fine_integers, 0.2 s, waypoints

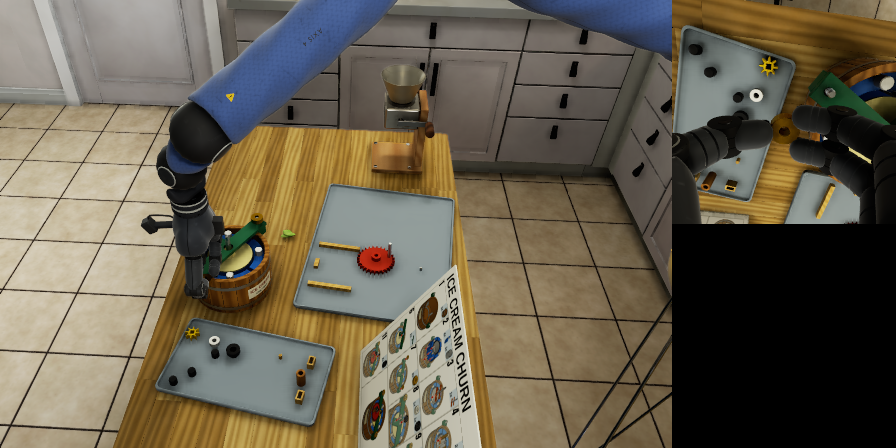R 957 -43 138, 0 1 -100, 21 -98 -1, 14, tips 0 -20 158, 15 16 161, -15 16 161. Base. Camera 581 627 947, 14 -73 -67, -98 -20 1
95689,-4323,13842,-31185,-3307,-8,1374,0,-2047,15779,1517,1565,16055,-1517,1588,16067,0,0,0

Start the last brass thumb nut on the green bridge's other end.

98417,-8571,14457,-30503,-7256,-35,0,0,-1428,15516,1517,886,15714,-1517,891,15714,2,-2,-5
